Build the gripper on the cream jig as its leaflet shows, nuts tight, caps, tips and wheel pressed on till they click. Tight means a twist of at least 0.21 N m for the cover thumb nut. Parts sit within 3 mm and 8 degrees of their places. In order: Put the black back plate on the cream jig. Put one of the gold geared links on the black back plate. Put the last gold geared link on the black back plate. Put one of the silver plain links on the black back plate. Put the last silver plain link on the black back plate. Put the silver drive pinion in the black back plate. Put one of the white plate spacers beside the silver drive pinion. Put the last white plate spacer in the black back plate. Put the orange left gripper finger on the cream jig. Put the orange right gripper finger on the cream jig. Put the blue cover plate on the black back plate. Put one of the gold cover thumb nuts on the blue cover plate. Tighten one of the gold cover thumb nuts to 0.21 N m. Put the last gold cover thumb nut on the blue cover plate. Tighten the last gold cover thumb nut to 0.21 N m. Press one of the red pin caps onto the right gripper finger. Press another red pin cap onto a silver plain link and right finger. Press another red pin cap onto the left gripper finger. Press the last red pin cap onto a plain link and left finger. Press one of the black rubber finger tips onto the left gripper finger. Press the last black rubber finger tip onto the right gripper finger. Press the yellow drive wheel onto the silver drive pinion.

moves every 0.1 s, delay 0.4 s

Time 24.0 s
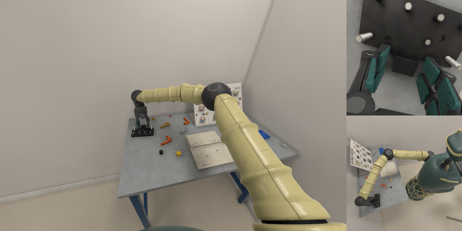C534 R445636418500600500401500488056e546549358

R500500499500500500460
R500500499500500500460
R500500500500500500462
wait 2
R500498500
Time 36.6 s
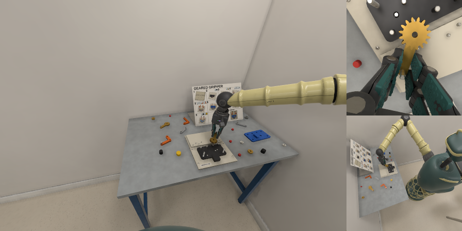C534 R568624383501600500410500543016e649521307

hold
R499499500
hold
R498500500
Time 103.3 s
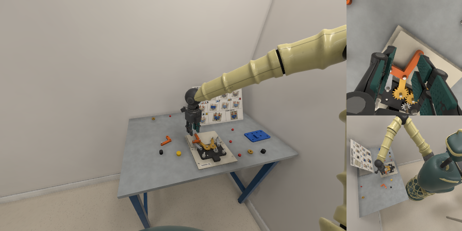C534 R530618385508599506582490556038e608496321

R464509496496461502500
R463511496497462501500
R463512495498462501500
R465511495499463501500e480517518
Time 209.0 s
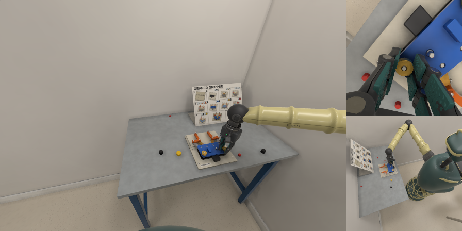C534 R574628359500600500444500583024e670543291

R499499500500550500500e500497499
R499499500501550500500
R500499500501550500500
R500499500500550500500
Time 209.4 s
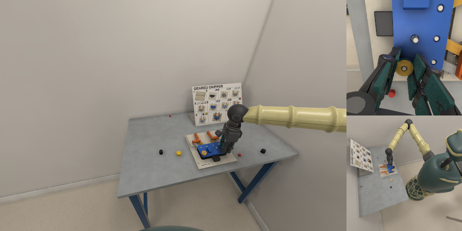C534 R574628359500600500516500599024e669541291

R499499500500550500500
R499499500500550500500e499496500
R499499500500549500500
R499499500500549500500
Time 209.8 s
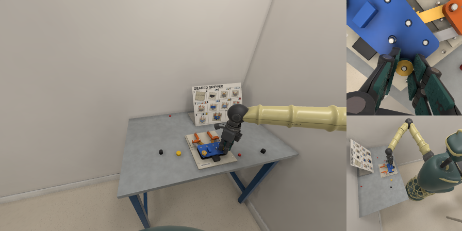C534 R574628359500600500579500561024e668539290

R499499500500550500500
R499499500500550500500
R499499500500550500500e498495500
R499499500500550500500
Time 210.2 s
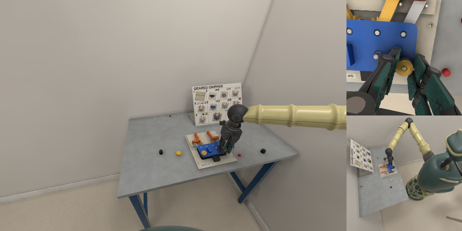C534 R574628359500600500600500490024e667537290

R499499500500550500500
R499499500500550500500
R499499501500542500500e498495500
R499499501500524500500
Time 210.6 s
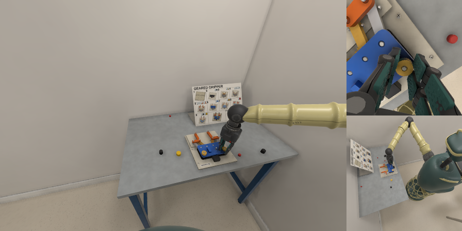C534 R574628359500600500565500424024e666534290

hold
hold
R499499501501502500510
hold
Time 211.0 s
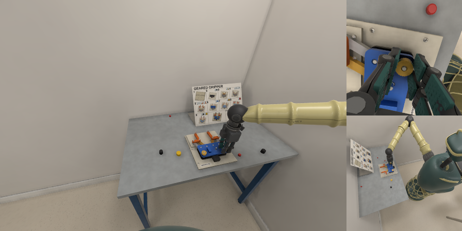C534 R574628359500600500508500400024e665531291

hold
hold
R500499499
R500492499
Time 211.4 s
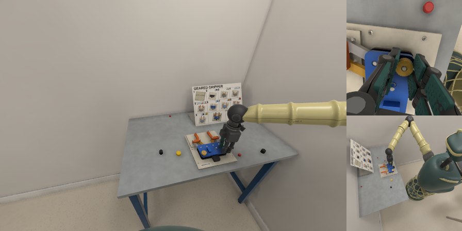C534 R574628359500600500505500400026e665531290

R500483500
R504479500500499500500
R510481498500497500500
R520486497499495500500
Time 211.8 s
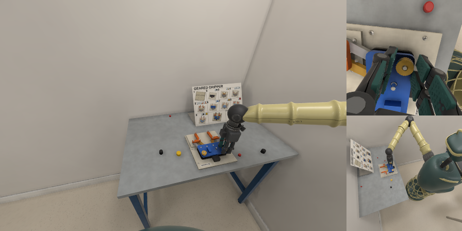C534 R574627359500600500504500400034e665531290

R530491497499493500500
R534503497500492500500
R533515496500492499500
R528522497500494499500
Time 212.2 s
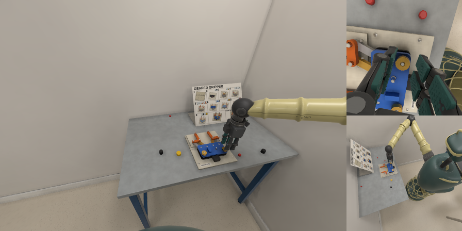C534 R578619359500600501507501400034e667529286

R521523498500495499500
R515518498500496499500
R510512499e505511495
R504506499500499500500e503509498
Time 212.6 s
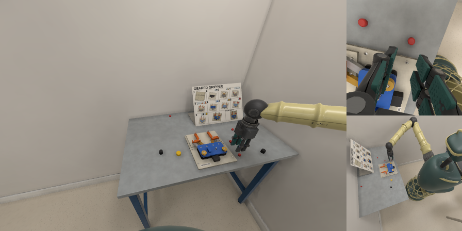C534 R592622358500600500518500402034e674537275

R501502500e501503499
hold
hold
R499507500
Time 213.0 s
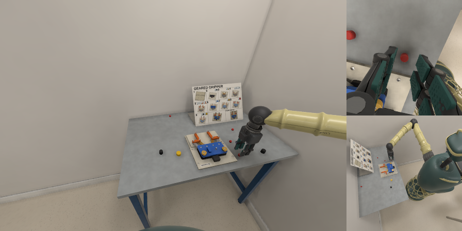C534 R598629357500600500523500403034e678543271

R499515500
R499516500
R499512500
R499508499
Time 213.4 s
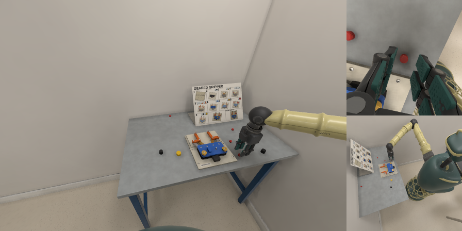C534 R598629357500600500523500403034e678544271

R499505499
R499503500
hold
hold
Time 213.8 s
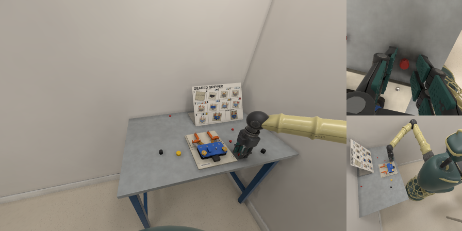C534 R598636357500600500523500403034e678545273

hold
R500499500500500500466
hold
hold
hold
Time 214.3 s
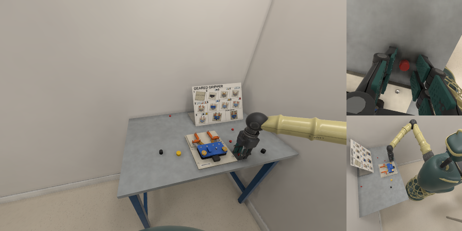C534 R598637357500600500523500403034e678545273

hold
hold
R499498500
R499495500
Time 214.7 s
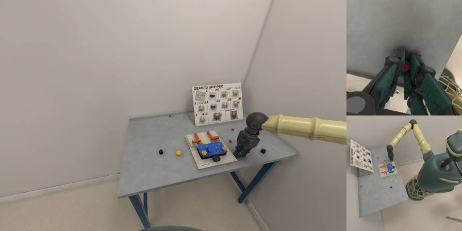C534 R598637357500600500523500403011e678545273

R497488501
R494480504
R487472510
R479466516
R471467521e481474527
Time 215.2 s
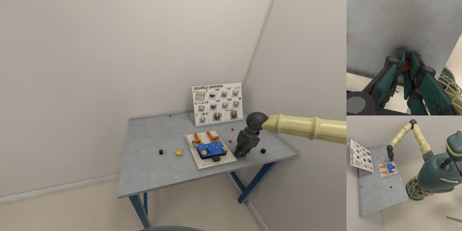C534 R598636357500600500523500403011e678545273

R467473525
R464486528
R461500531
R461510530
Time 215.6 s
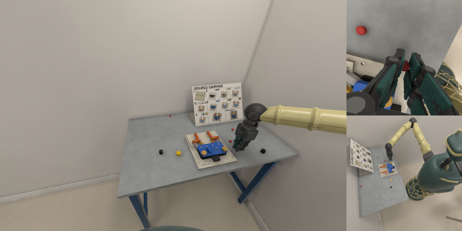C534 R592625361500600500523500403011e674538277

R466513526
R474512520
R483509514e487503519
R490505508
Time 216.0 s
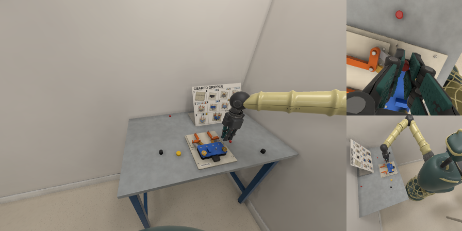C534 R577619373500600499523499403011e661527294

hold
hold
R500500499
hold
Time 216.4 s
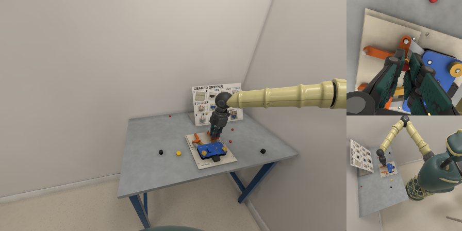C534 R565623382500600500523499403011e651526308

hold
hold
R500500499
hold
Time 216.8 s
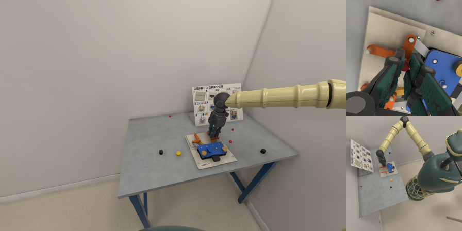C534 R564624383500600500523500403011e650526309

R500500500
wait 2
R500501500
R500503501
R500505501
